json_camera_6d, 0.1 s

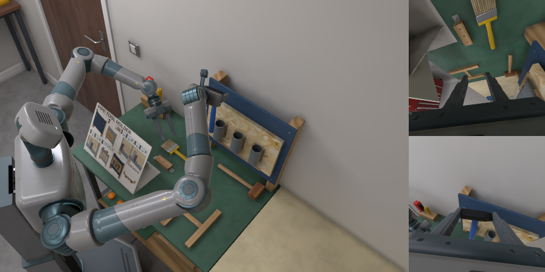R 47 -180 1440, 32 -19 93, 90 38 -23, 86. L -180 -2 1765, 35 91 22, 81 -41 42, 50. Base. Camera 2423, 6 -63 -78
{"right": {"position": [0.047, -0.180, 1.440], "rotation": [0.305, -0.907, -0.292, 0.896, 0.377, -0.234], "gripper": 0.086}, "left": {"position": [-0.180, -0.002, 1.765], "rotation": [-0.477, -0.030, 0.879, 0.807, -0.411, 0.424], "gripper": 0.050}, "base": [0.000, 0.000, 0.000]}

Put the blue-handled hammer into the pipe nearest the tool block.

{"right": {"position": [0.083, -0.228, 1.459], "rotation": [0.392, -0.856, -0.336, 0.791, 0.500, -0.352], "gripper": 0.075}, "left": {"position": [-0.194, 0.001, 1.839], "rotation": [-0.556, -0.067, 0.829, 0.747, -0.478, 0.463], "gripper": 0.050}, "base": [0.000, 0.000, 0.000]}
